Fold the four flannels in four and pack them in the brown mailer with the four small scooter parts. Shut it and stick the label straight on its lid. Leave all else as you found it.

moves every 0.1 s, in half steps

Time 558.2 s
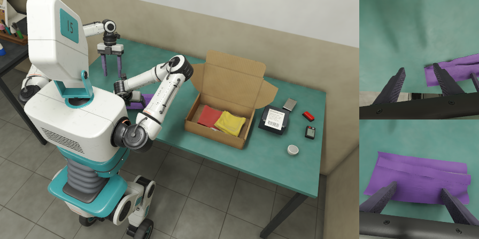C550 R437751485502589546600500496111e500654443 L407734520495593463599500488071e347668505

L536518443e502496499
L536518445
L533516448500502500500
L530516452
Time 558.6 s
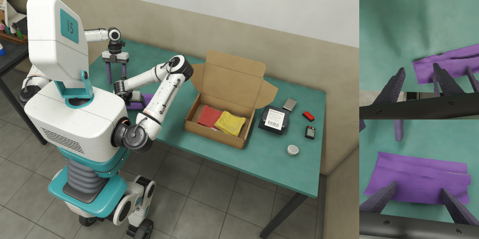C550 R437751485502589546600500496111e500654443 L414737508494593464599501486071e348668505

L527518457498502500500
L523518462498502500497
L520518466
L520516470500502498497e510500500
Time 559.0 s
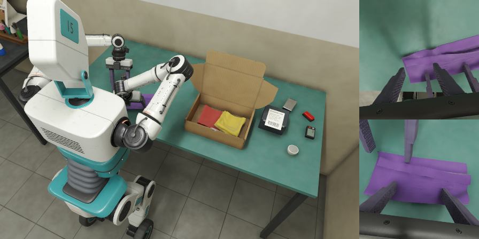C550 R437751485502589546600500496111e500654443 L419741500494593463599500485071e351670506

L514516475500502500497e510500500
L511518480e510502500
L507520487
L504518491
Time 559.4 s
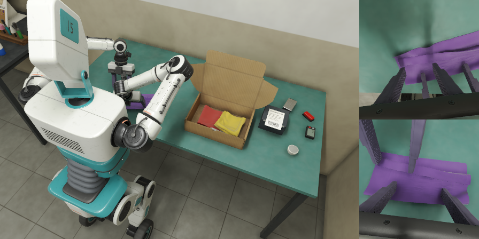C550 R437751485502589546600500496111e500654443 L422745496494593463599501484068e353670506

L501518494500502500500
L500520498
L500522500
L500522500
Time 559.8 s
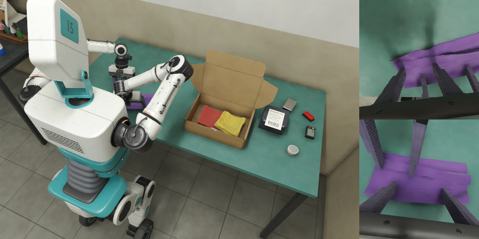C550 R437751485502589546600500496111e500654443 L422749495493593463599500483068e354672506

L500518500
L500512500
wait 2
L500506502
L501506504
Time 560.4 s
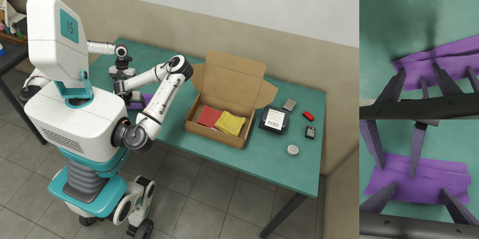C550 R437751485502589546600500496111e500654443 L422751495493593463599500483068e354674506

L502504509
L501504513
L503506515
L502506519
